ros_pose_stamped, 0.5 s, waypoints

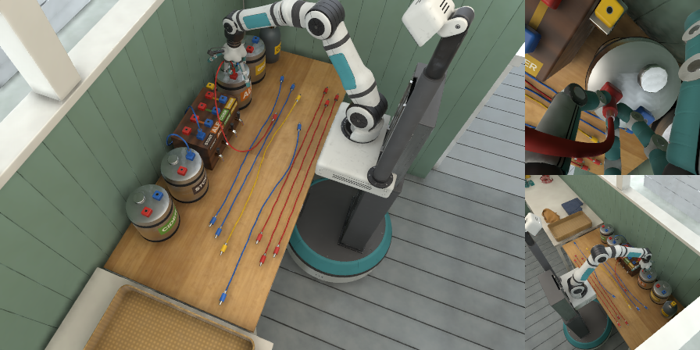R 658 -137 231, 10 -2 -99, -24 -97 0, 10, tips 0 -17 145, 107 -35 134, 6 8 146, -6 9 146, -106 -34 135. Base. Camera 66 958 1395, 20 -47 -86, -92 -38 0
pose: {position: {x: 0.6579, y: -0.1368, z: 0.2306}, orientation: {x: 0.992, y: -0.120, z: 0.050, w: 0.006}}
gripper: {position: 0.0096}
thumb: {thumb_x: 0.0000, thumb_y: -0.0170, thumb_z: 0.1454}
index: {index_x: 0.1065, index_y: -0.0347, index_z: 0.1342}
middle: {middle_x: 0.0062, middle_y: 0.0081, middle_z: 0.1456}
ring: {ring_x: -0.0063, ring_y: 0.0093, ring_z: 0.1461}
little: {little_x: -0.1065, little_y: -0.0342, little_z: 0.1348}
base: {forward: 0.0000, left: 0.0000, turn_left: 0.000}

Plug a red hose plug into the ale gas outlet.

pose: {position: {x: 0.6578, y: -0.1364, z: 0.2316}, orientation: {x: 0.992, y: -0.120, z: 0.050, w: 0.005}}
gripper: {position: 0.0067}
thumb: {thumb_x: 0.0000, thumb_y: 0.0079, thumb_z: 0.1280}
index: {index_x: 0.0948, index_y: -0.0310, index_z: 0.1423}
middle: {middle_x: -0.0078, middle_y: -0.0110, middle_z: 0.1291}
ring: {ring_x: 0.0076, ring_y: -0.0099, ring_z: 0.1291}
little: {little_x: -0.0993, little_y: -0.0318, little_z: 0.1404}
base: {forward: 0.0000, left: -0.0002, turn_left: 0.000}
